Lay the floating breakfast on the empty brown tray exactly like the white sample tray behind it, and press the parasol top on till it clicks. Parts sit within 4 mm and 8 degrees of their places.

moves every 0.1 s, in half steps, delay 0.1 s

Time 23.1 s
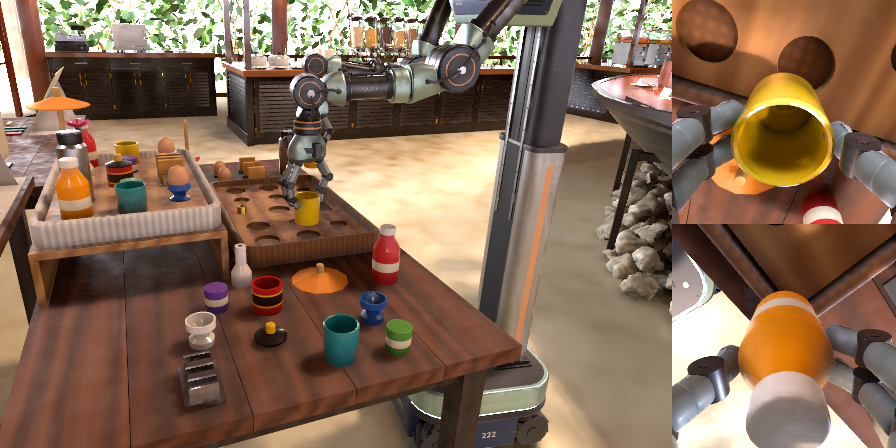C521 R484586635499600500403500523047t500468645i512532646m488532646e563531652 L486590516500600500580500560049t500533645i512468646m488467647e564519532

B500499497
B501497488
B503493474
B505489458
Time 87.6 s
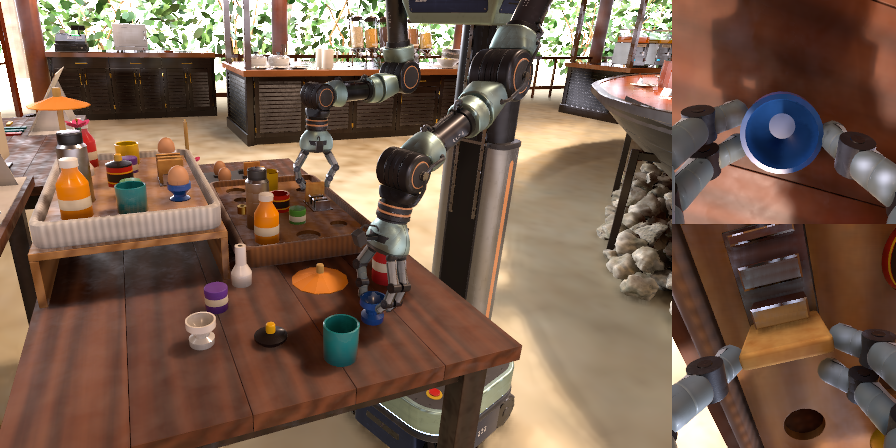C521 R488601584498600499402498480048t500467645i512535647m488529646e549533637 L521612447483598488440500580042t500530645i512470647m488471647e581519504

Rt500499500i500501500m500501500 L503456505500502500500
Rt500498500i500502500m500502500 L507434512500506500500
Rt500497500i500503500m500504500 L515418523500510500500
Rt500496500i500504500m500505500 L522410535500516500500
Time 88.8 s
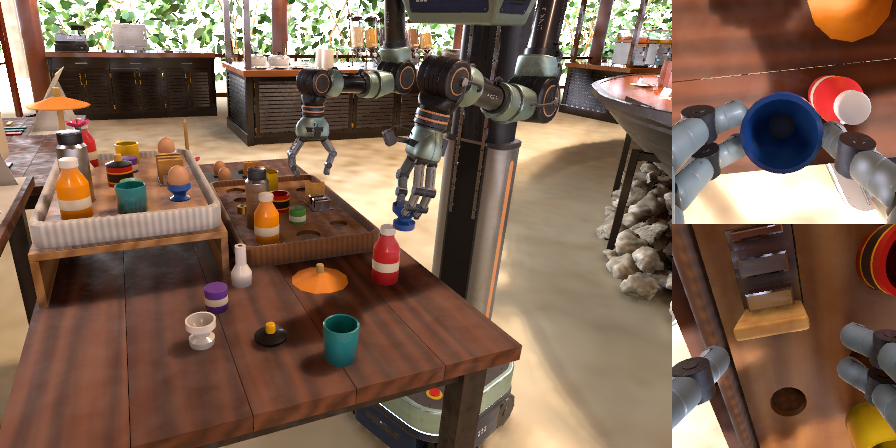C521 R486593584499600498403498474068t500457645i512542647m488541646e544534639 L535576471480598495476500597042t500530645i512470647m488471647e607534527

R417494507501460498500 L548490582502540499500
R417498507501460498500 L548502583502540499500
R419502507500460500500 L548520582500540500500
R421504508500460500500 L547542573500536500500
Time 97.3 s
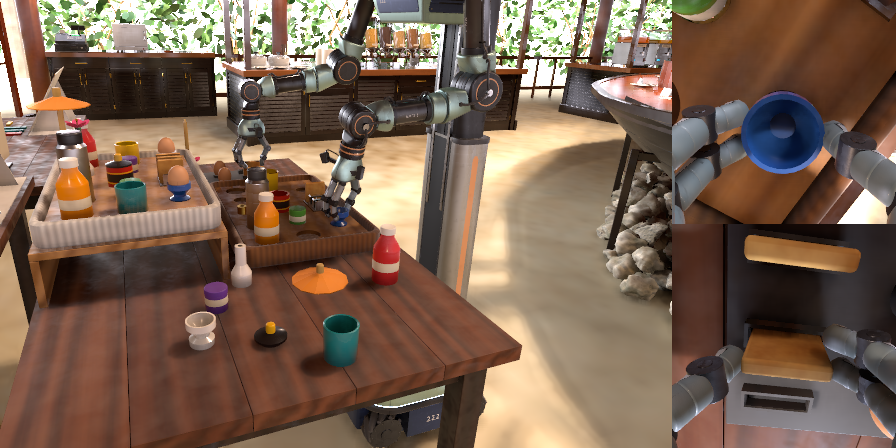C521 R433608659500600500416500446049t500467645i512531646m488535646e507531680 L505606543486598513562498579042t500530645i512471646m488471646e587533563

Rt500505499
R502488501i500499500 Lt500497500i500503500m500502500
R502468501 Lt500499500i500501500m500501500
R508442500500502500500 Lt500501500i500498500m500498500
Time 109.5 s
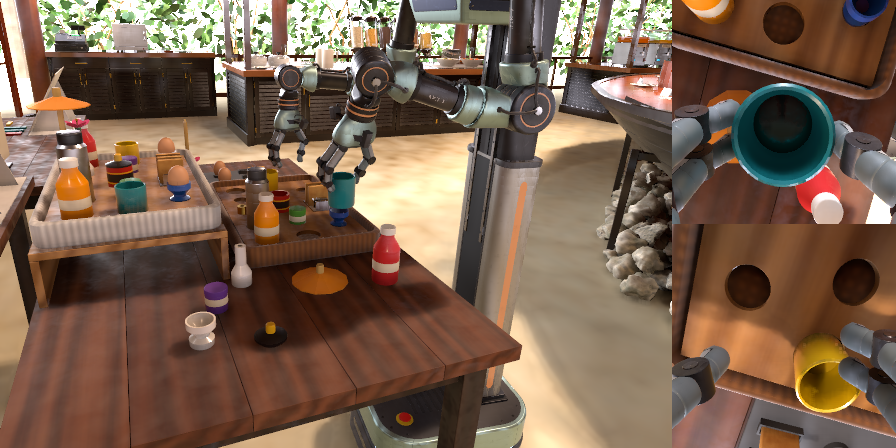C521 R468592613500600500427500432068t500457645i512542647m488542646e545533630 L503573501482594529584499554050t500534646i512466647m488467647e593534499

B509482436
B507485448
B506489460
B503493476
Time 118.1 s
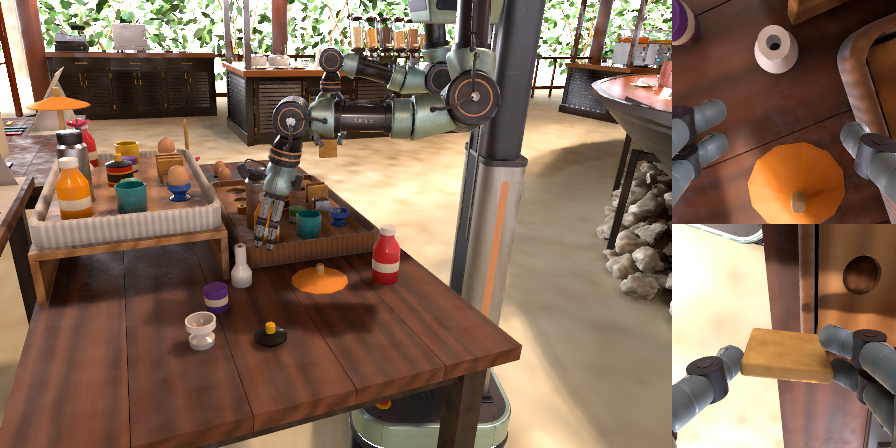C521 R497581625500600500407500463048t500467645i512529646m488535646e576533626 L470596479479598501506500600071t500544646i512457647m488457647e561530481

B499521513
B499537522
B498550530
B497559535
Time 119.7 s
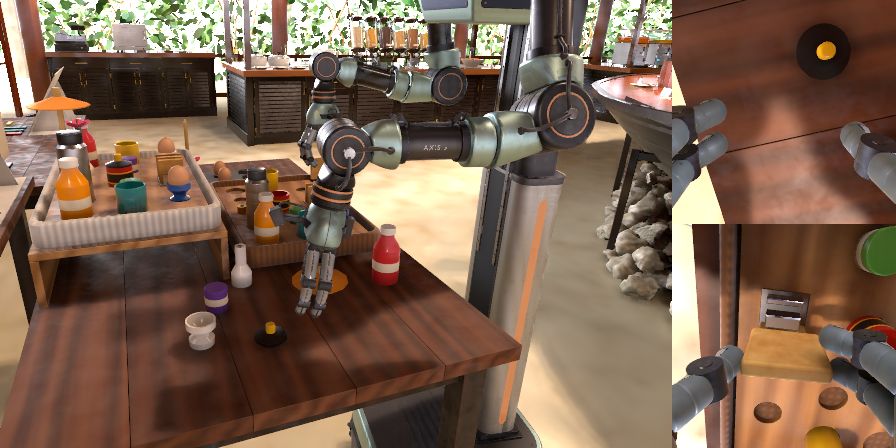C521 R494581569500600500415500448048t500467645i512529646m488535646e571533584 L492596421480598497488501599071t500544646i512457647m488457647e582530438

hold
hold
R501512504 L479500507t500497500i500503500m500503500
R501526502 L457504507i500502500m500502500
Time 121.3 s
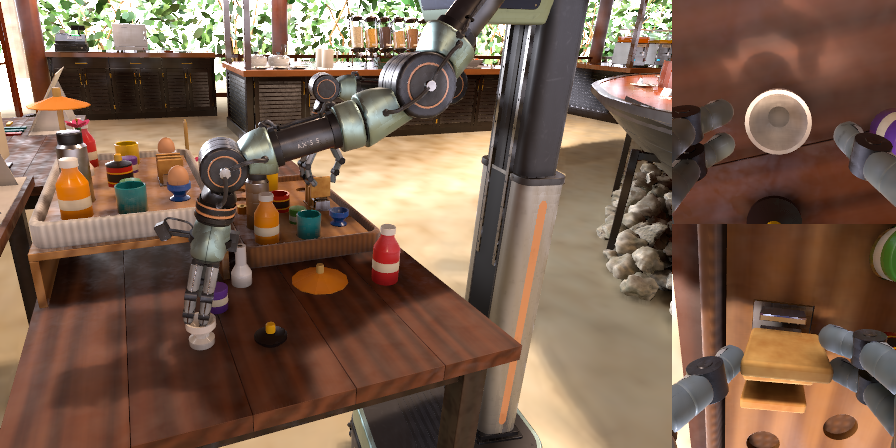C521 R493594569500600499415499448048t500467645i512529646m488535646e572533585 L448605426479598497489500599062t500540645i512461647m488461647e533520448

L502498499
hold
L501506498
L501520496
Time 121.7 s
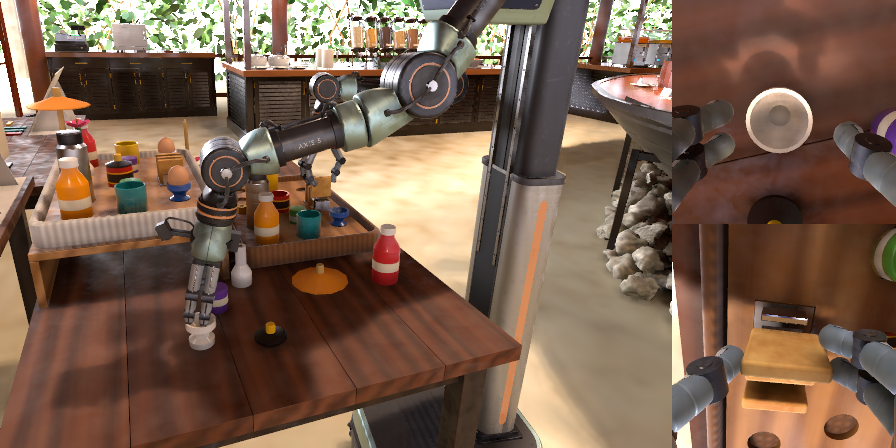C521 R494594569500600499415499448048t500467645i512529646m488535646e572533585 L449605426479598497488500599062t500540645i512461647m488461647e533520448

L503532497
L502536499
L502526501
L501510502
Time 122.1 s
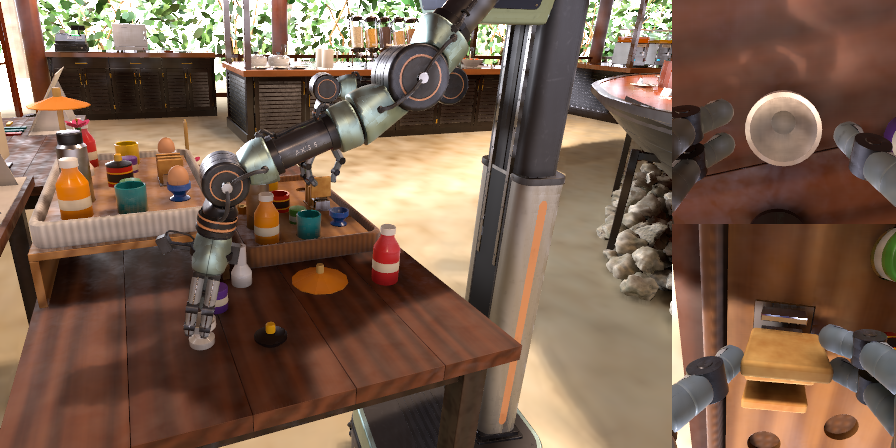C521 R494594569500600499415499448048t500467645i512529646m488535646e572533585 L449611426479598497488500599062t500540645i512461647m488461647e528516447

hold
hold
hold
hold
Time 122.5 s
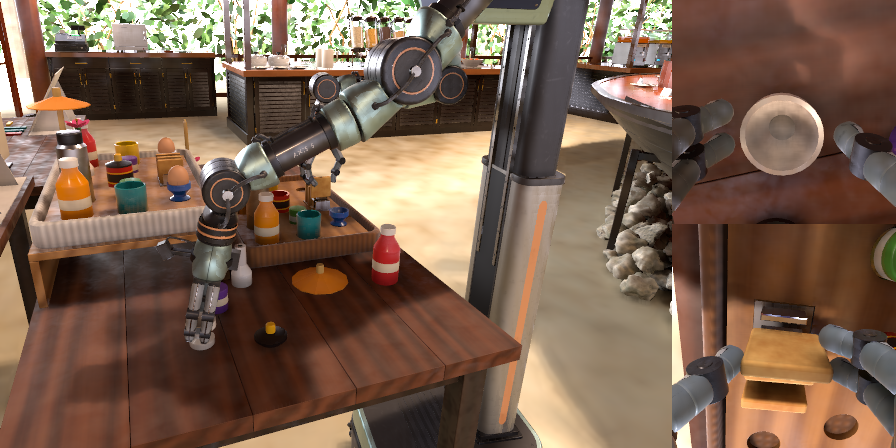C521 R494594569500600499415499448048t500467645i512529646m488535646e572533585 L448613426479598497488500599062t500540645i512461647m488461647e526514447

hold
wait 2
Lt500492500i500508500m500508500
R504502499 Lt500488500i500512500m500512500
R506504500499498502500 Lt500488500i500512500m500512500
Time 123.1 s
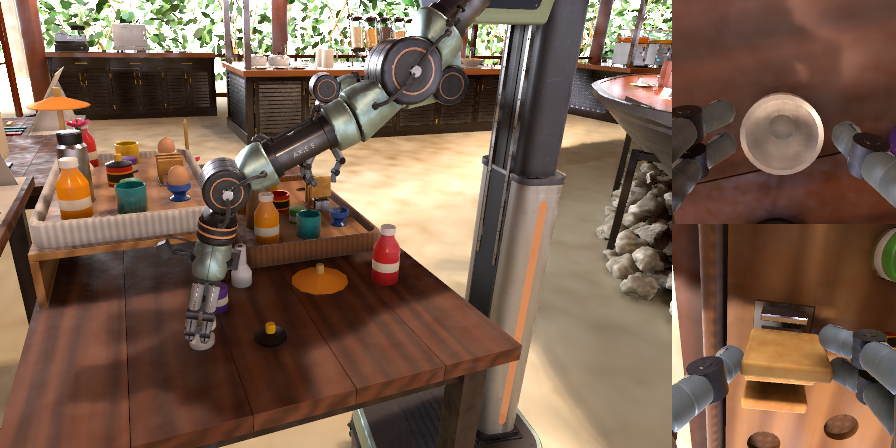C521 R494594569500600499415499448048t500467645i512529646m488535646e572533585 L448613426479598497488500599056t500537646i512464647m488464647e526514447

R506504500 Lt500488500i500512500m500512500
R504504499 Lt500497499i500502499m500502499
R502506499499500502500 Lt500494498i500504498m500503498
R502510501 Lm500503498
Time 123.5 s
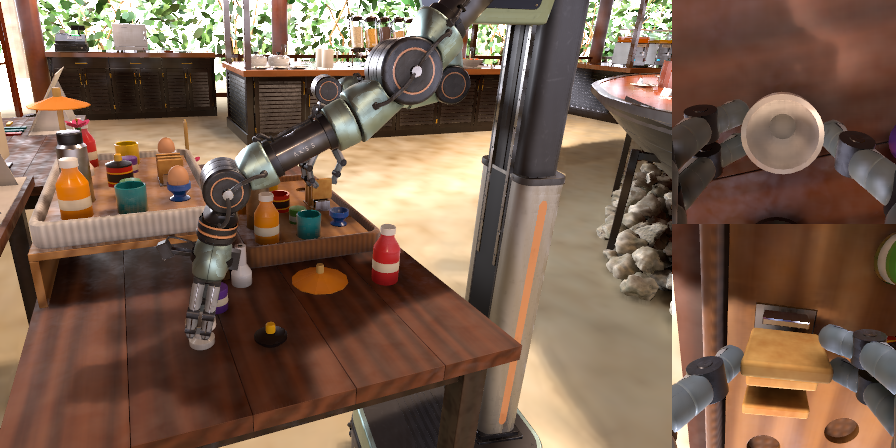C521 R494595568499600499415499447048t500467645i512529646m488535646e573532585 L448613426479598497488500599043t500530646i512471648m488471648e526515447

R502510501 L502496501t500492498i500507499m500506499
R502510501 Li500507499
R502508501
R502510501
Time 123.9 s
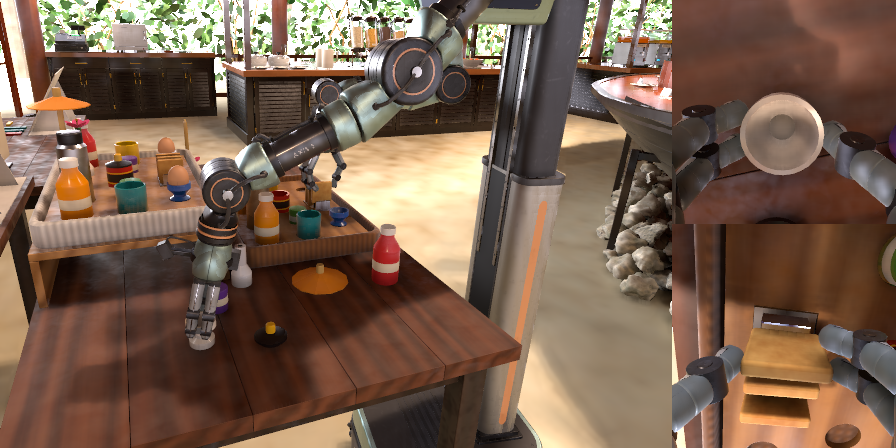C521 R494598568498600499415498447048t500467645i512529646m488535646e573532585 L448613426479598497488500599042t500530645i512471647m488471647e526515447

R502510501
R502510501
R502508501
R502510501
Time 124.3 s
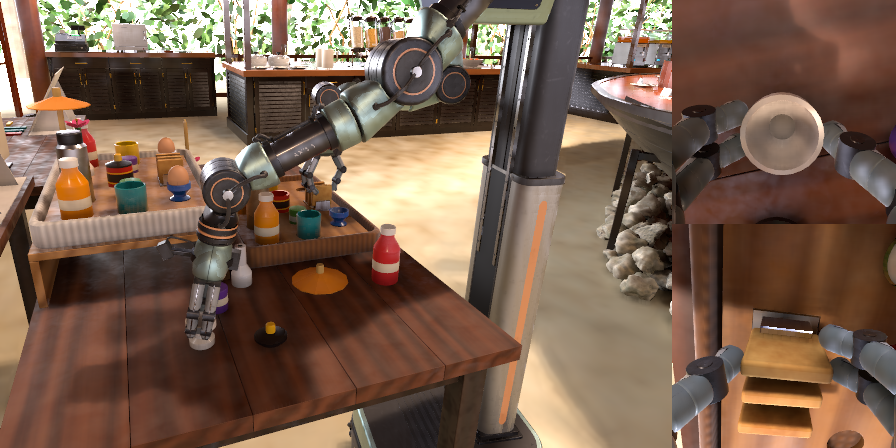C521 R494600568498600499415498447048t500467645i512529646m488535646e573532585 L449613426479598497488500599042t500530645i512471647m488471647e527515447

R502510501
R502506501
R502502501
hold
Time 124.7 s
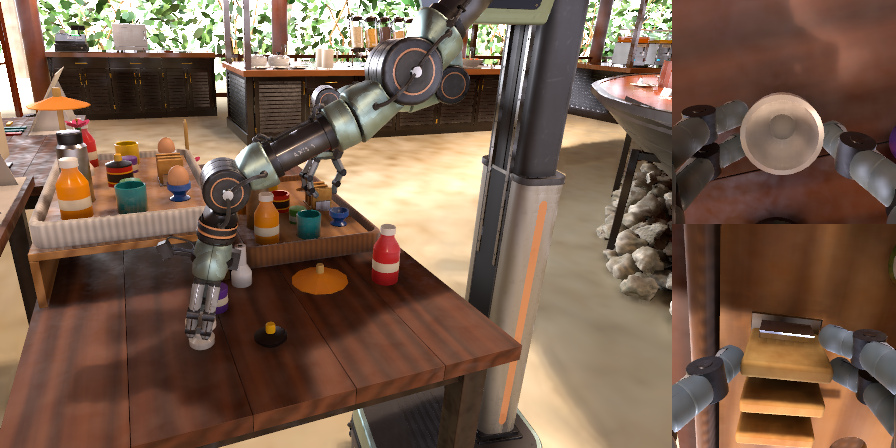C521 R494602568498600499415498447048t500467645i512529646m488535646e573532585 L449613426479598497488500599042t500530645i512471647m488471647e526515447

hold
Rt500502500m500497500 L508480500500504500500
Rt500499500m500499500 L518460503500508500500
Rt500498500i500502500m500502500 L536450504500516500500
Rt500497500i500503500m500503500 L550450507500522500500
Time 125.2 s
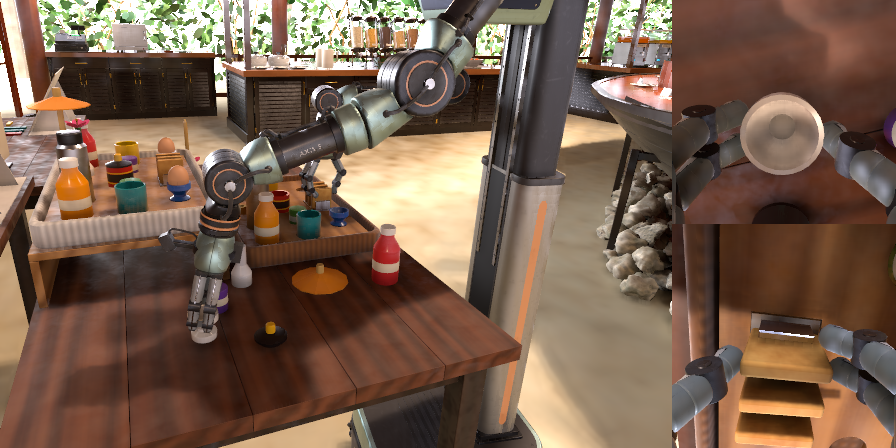C521 R494602568498600499415498447050t500466645i512529646m488536647e573532585 L450608426479598498492500600042t500530645i512471647m488471647e532519448

Rt500496500i500505500m500504500 L560452508500528500500
Rt500492500i500511500m500508500 L568452510500534500500
R499494502m500505500 L576452510500538500500
R500478500i500508501m500502500 L582454512502540499500
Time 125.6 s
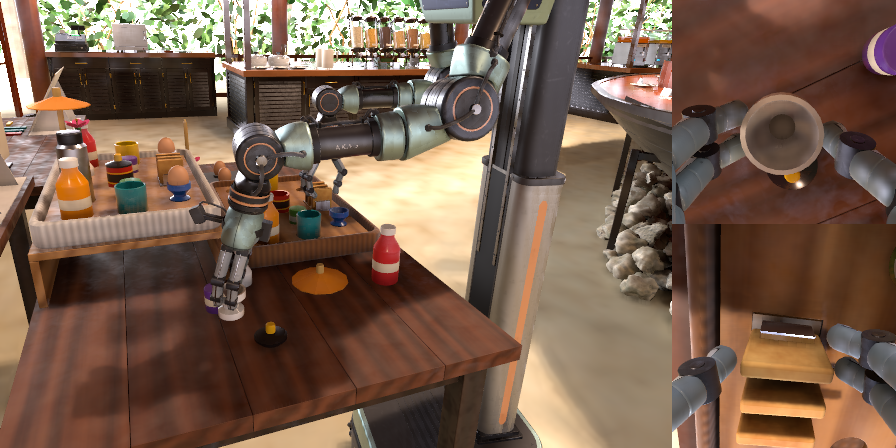C521 R495602568498600499415498447062t500460645i512536646m488541647e573532585 L463598428479598502513501599042t500530645i512471647m488471647e549528447

R498460499500502500500 L584454510502542499500
R490452499500506500500 L582456510500542500500
R473456501500512500500 L580458511500542500500
R450466501500522500500 L580462511501542498500
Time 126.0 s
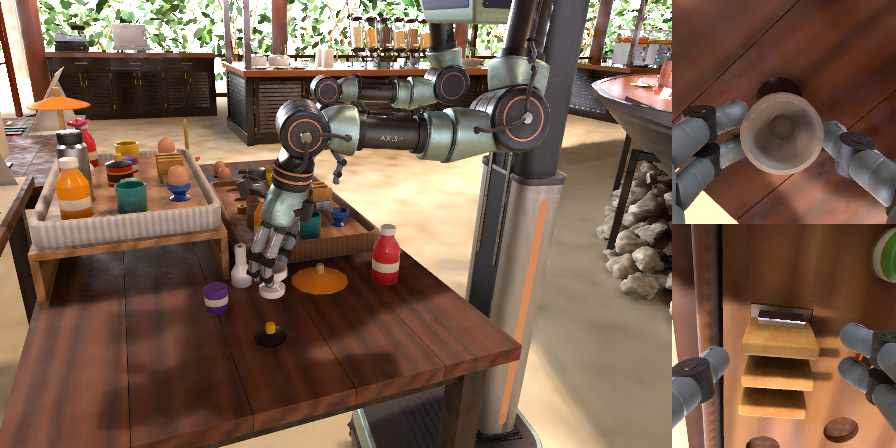C521 R493594568498600499414498449068t500457645i512542647m488542647e572532585 L480589430480598508541501591042t500530645i512471647m488471647e567531443

R429474501500532500500 L582462512501542498500
R420484503501536498500 L582464512501540498500
R420490503501536498500 L580466511502540501500
R419494501500538500500 L582466510502542501500
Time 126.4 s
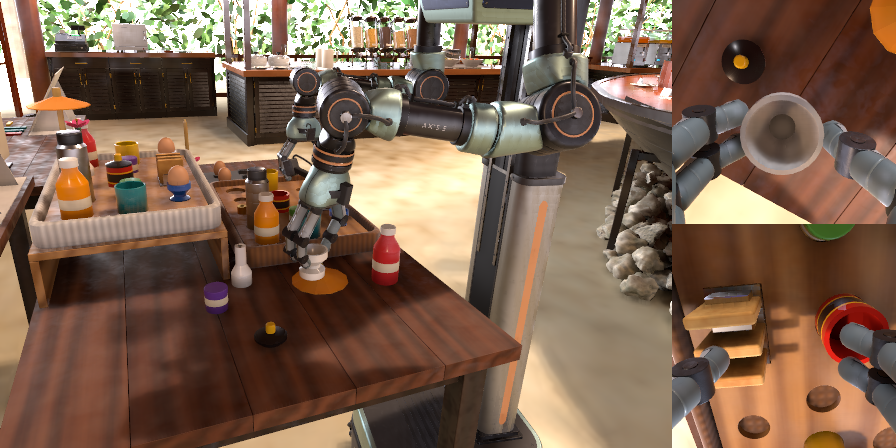C521 R479590568499600500405499469068t500457645i512542647m488542647e559535585 L496582432484598513565501576042t500530645i512471647m488471647e582530436

R421498501500538500500 L582468510500542500500
R423500500500536500500 L580470509501540498500
R421500501500536500500 L582472512501540498500
R421502501499536502500 L580476511501540498500
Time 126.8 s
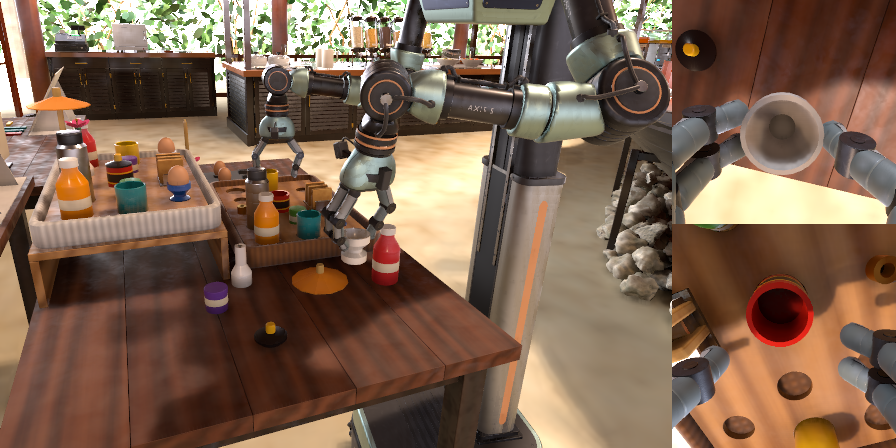C521 R462590568500600500400500495068t500457645i512542647m488542647e542534584 L513576434489598517584500553042t500530645i512471647m488471647e597522425

R421502501499536502500 L580480511500540500500
R423504502500536500500 L575486512502538501500
R427504501500532500500 L568494510502534501500
R442504501499526502500 L548508507501522498500
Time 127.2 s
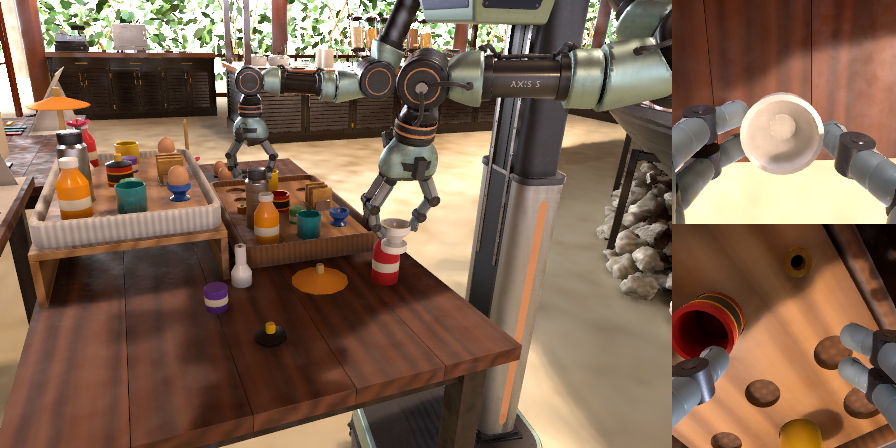C521 R446591568500600500402500521068t500457645i512542647m488542647e526530583 L528573437494598520596501528042t500530645i512471647m488471647e609506411

R460502502499518502500 L528518505501512498500
R481500503499510502500 L514516504
L505504504500502500500
hold
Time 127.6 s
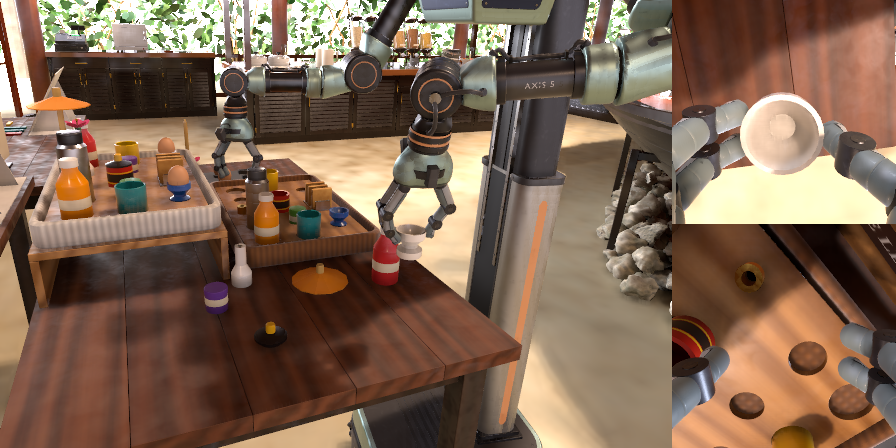C521 R438592568500600500405500532068t500457645i512542647m488542647e517526581 L533576437496598521598500520042t500530645i512471647m488471647e612501409

R502498501500500500500
hold
hold
L502498501
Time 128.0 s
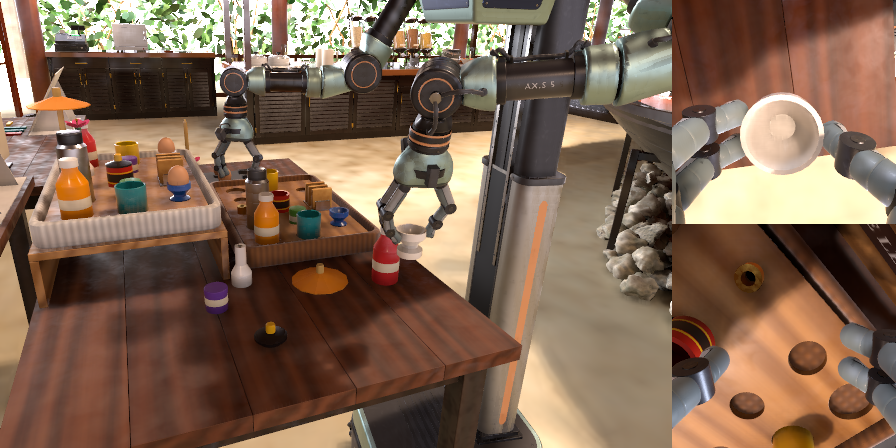C521 R438592568500600500405500532068t500457645i512542647m488542647e516526581 L533576437496598520598500520042t500530645i512471647m488471647e612502410

hold
B500498499
B501493498
B502485495
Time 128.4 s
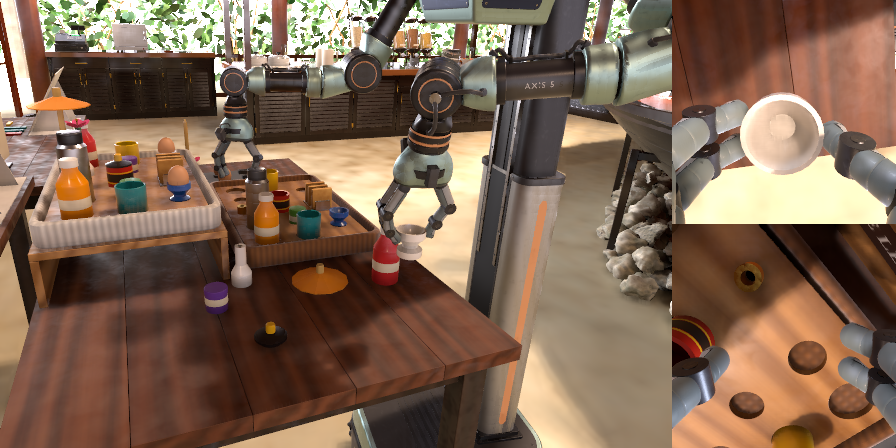C521 R438592569500600500405500532068t500457645i512542647m488542647e517526581 L533576438496598521598500520042t500530645i512471647m488471647e612501409

B503477493
B504470490
B506463488
B507456485
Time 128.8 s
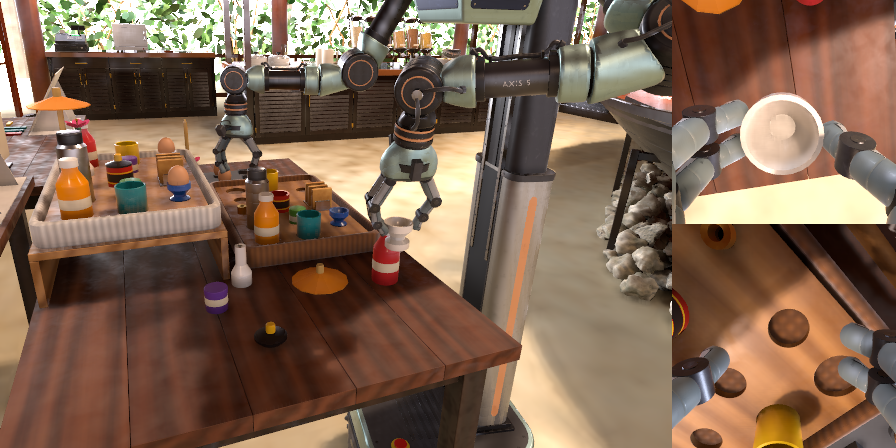C521 R436592578500600500406500534068t500457645i512542647m488542647e515526591 L529576446496598521598500518042t500530645i512471647m488471647e607502417

B507450483
B507444481
B508440480
B509435479
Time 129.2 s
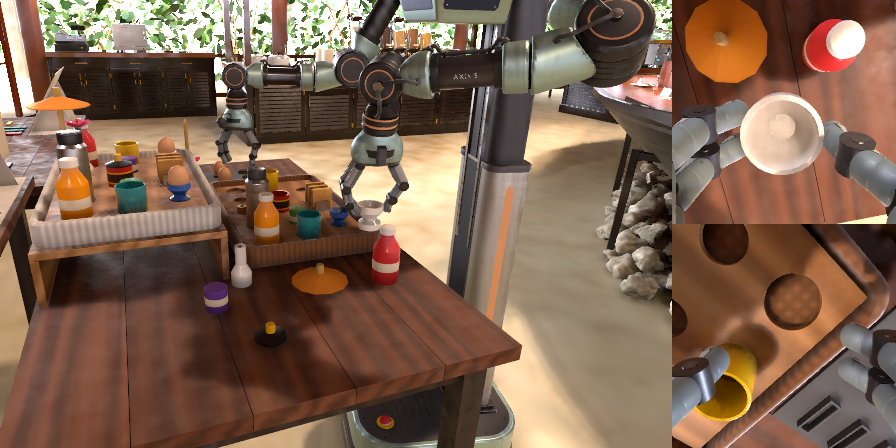C521 R432592608500600500408500539068t500457645i512542647m488542647e511526612 L517576471498598521599500513042t500530645i512471647m488471647e595502435

B509432477
B509427476
B509425475
B510425475
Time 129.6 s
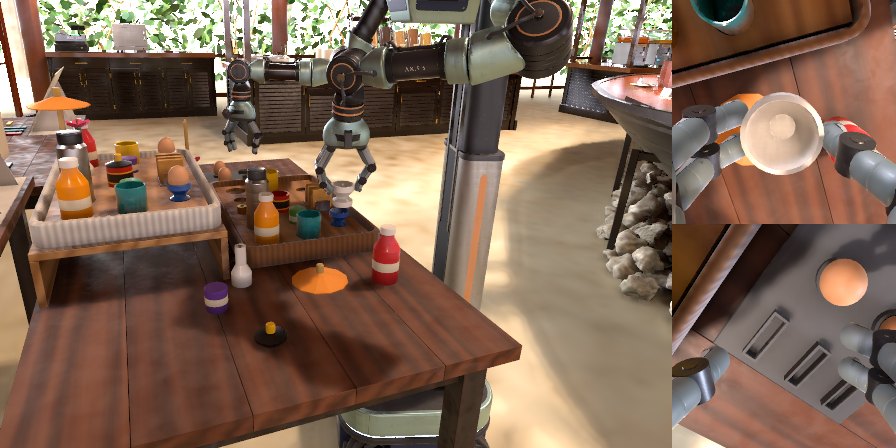C521 R428592645500600500410500544068t500457645i512542647m488542647e508526643 L505576502499598521600500506042t500530645i512471647m488471647e581501460

B510424474
B510424475
B510424475
B509427476
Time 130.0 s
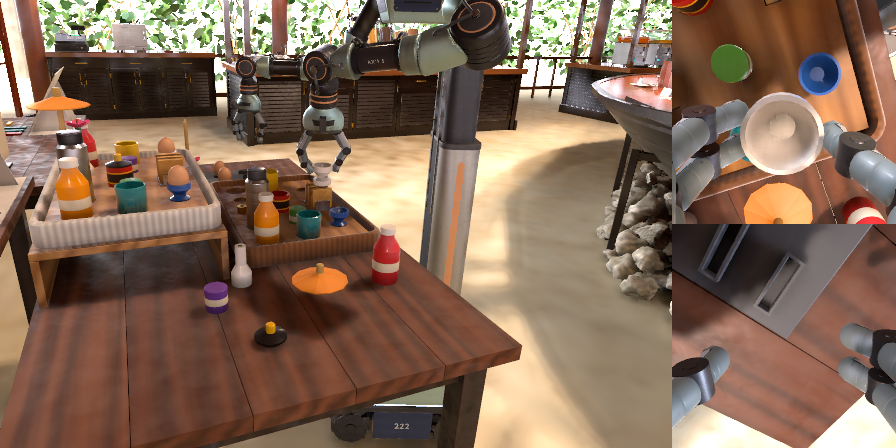C521 R428592686500600500414500551068t500457645i512542647m488542647e507526678 L493576538500598521600500499042t500530645i512471647m488471647e566501491

B509429476
B509431477
B509435478
B508439480
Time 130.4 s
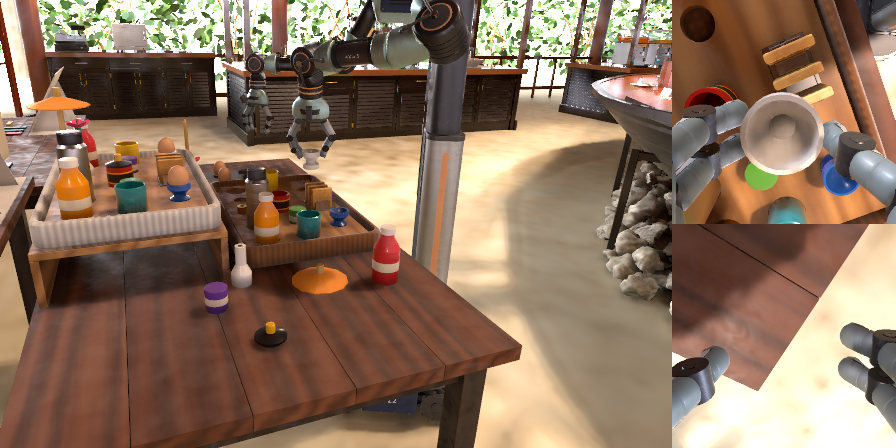C521 R429592719500600500417500556068t500457645i512542647m488542647e508526711 L486575568502598521600500493042t500530645i512471647m488471647e554501520

B507445481
B507451483
B506458486
B505465489
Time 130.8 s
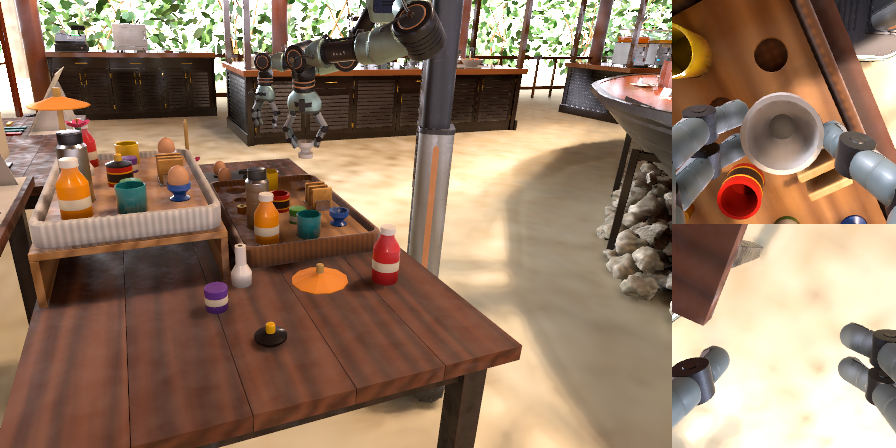C521 R433592753500600500421500561068t500457645i512542647m488542647e511526737 L481575598503598520599500487042t500530645i512471647m488471647e546501543

B504472491
B503478492
B502486495
hold
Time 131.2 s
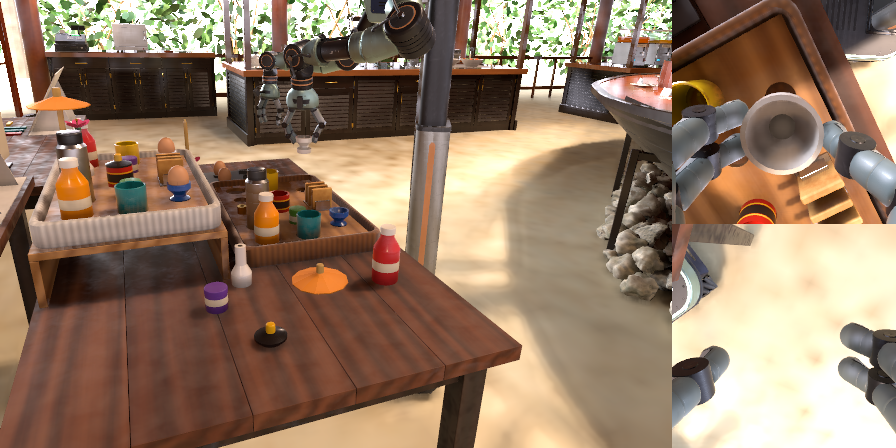C521 R435592767500600500422500563068t500457645i512542647m488542647e513526750 L479575611503598520599500485042t500530645i512471647m488471647e543501556

hold
hold
hold
hold
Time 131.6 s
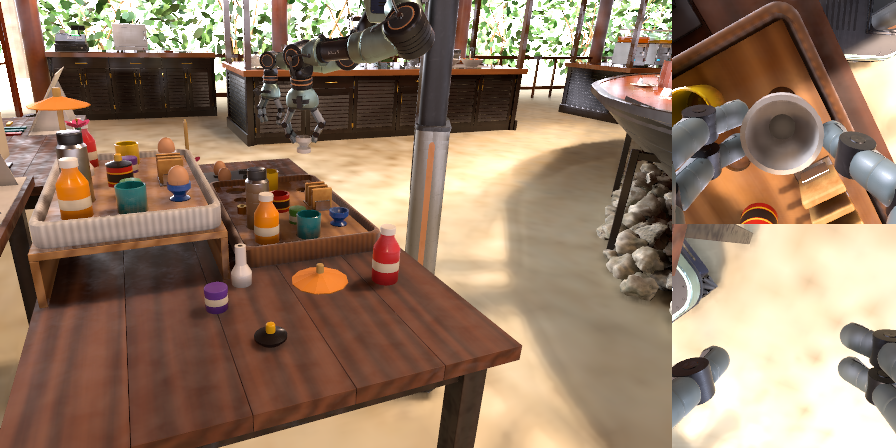C521 R435592767500600500422500563068t500457645i512542647m488542647e513526752 L479576611503598521599500484042t500530645i512471647m488471647e543501558

hold
L503512503
L502532501
L502560499
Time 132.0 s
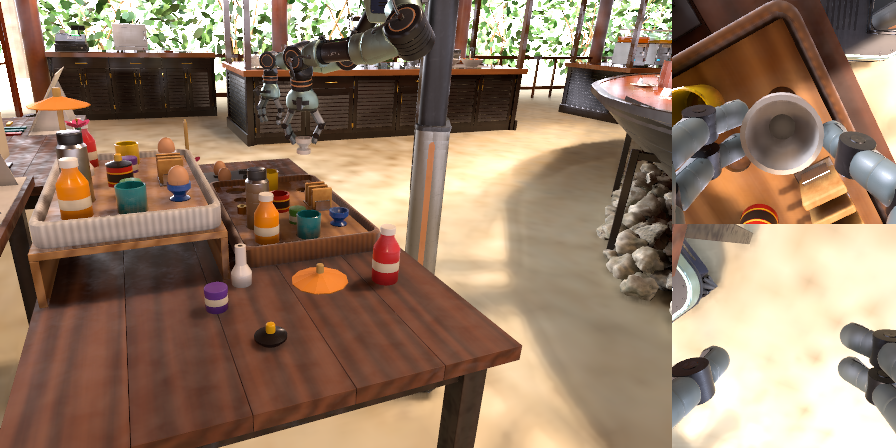C521 R435592767500600500422500563068t500457645i512542647m488542647e513526752 L479576611503598520599500484042t500530645i512471647m488471647e543502558

L503576497
L503586497499498502500
L502584499
L502568501
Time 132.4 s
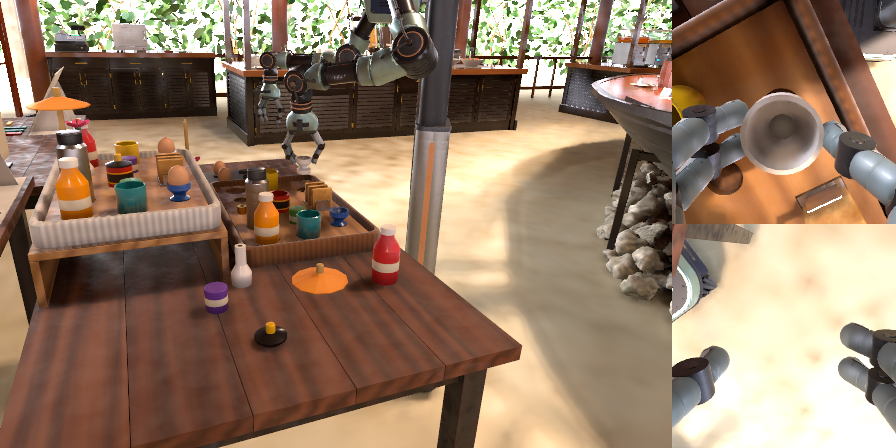C521 R435592767500600500422500563068t500457645i512542647m488542647e513526752 L479593610503598521599500485042t500530645i512471647m488471647e549514571

L502546501
L502524499
hold
hold
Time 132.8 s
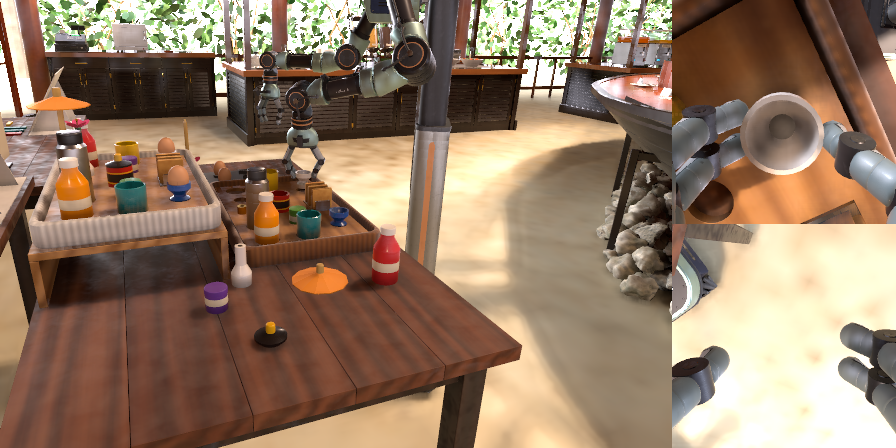C521 R435592767500600500422500563068t500457645i512542647m488542647e513526752 L479602610503598521599500485042t500530645i512471647m488471647e550519579

hold
hold
L500502500
L501506498
L501508498
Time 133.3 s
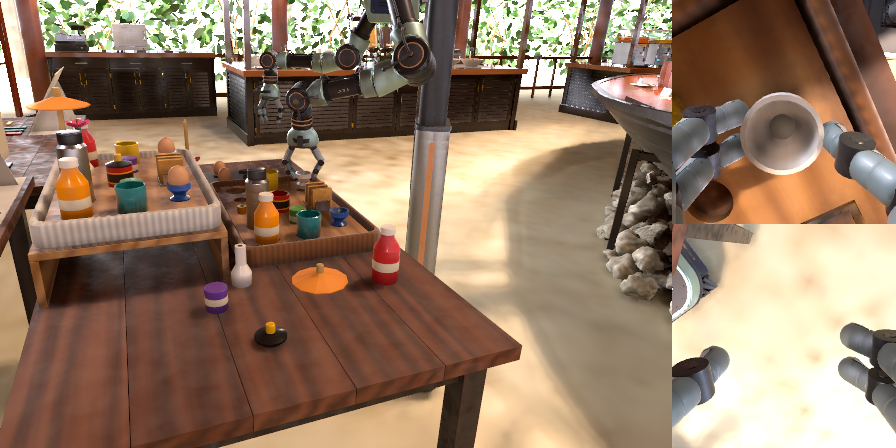C521 R435592767500600500422500563068t500457645i512542647m488542647e513526752 L479603610503598520599501485042t500530645i512471647m488471647e550520579

L502508499
L502508501
L502510501
L502510501
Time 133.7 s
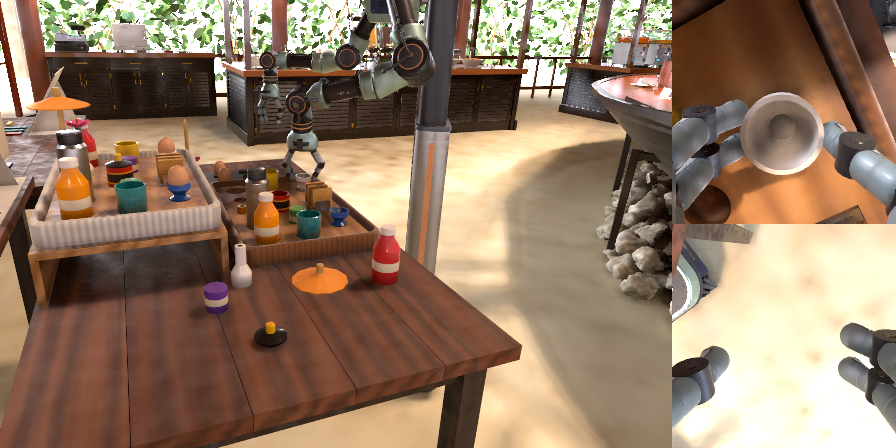C521 R435592767500600500422500563068t500457645i512542647m488542647e513526752 L479605610502598520599501485042t500530645i512471647m488471647e550520581

L502508501
L502504501
hold
hold
